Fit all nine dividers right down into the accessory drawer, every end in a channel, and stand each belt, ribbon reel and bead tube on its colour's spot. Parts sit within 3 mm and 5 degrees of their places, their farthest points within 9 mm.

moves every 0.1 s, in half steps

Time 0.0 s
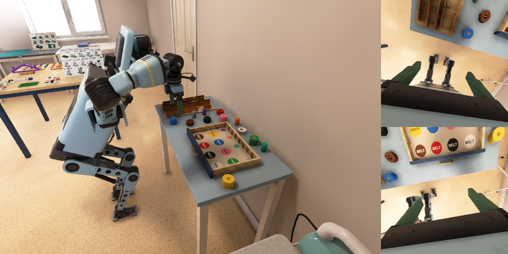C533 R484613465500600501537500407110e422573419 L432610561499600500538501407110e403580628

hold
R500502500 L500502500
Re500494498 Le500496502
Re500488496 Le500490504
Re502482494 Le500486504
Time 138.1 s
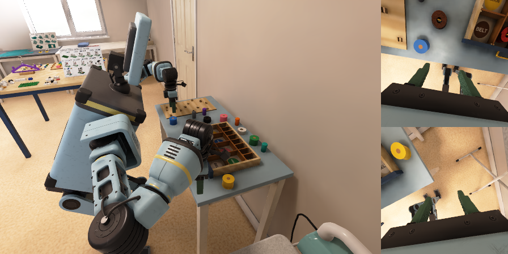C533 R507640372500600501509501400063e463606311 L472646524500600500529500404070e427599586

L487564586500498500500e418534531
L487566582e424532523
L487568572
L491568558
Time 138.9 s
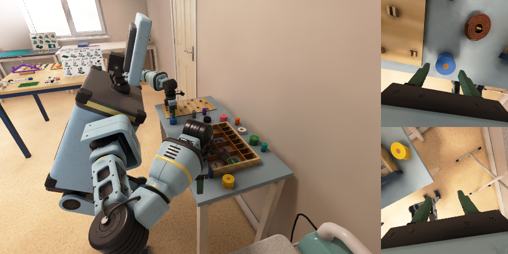C533 R507640372500600501509501400063e463607312 L468670546499600500530500405070e406609592

hold
hold
L502508498
L504518498
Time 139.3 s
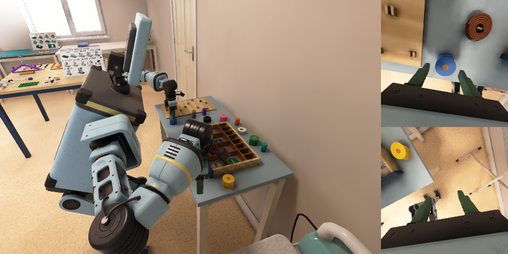C533 R507640372500600501509501400063e463607312 L468672546499600500531500405070e406610592

L504528498
L504532498
L502530498
L500522498
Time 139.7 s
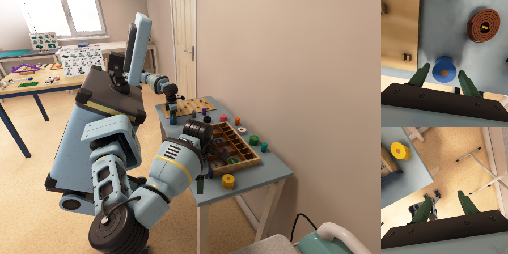C533 R507640372500600501509501400063e463607312 L469678546499600500531500405070e408612592

L500514500
L502508500
hold
hold
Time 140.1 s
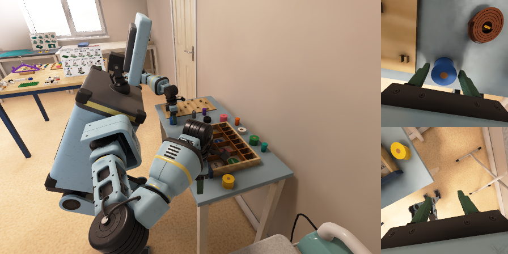C533 R507640372500600501509501400063e463607312 L469680546500600500531500405070e408612592

L498500500500500500480
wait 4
L500500500500500500496
hold
hold
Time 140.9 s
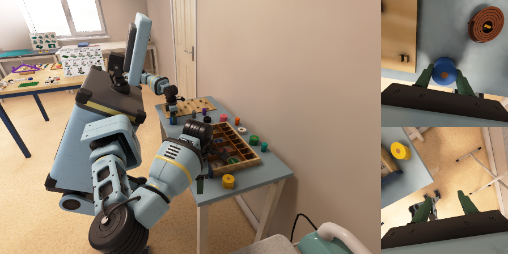C533 R507640372500600501509501400063e463607312 L469680546500600500530500405052e408612592

L500482500
L500462500
L502436500
L506420496500498500500e506472498
